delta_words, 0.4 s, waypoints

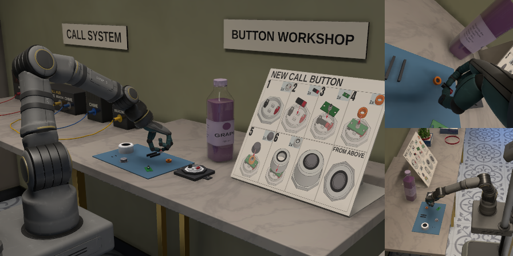R -107 471 1427, 0 100 0, 98 0 20, 0, tips 15 29 90, 16 46 91, 5 38 54. Base. Camera 513, 0 26 96, 100 1 0

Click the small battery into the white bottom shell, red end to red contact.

R right 79 up 6 near 64 ccw 22t501503498i500497498m500500500 B500500500
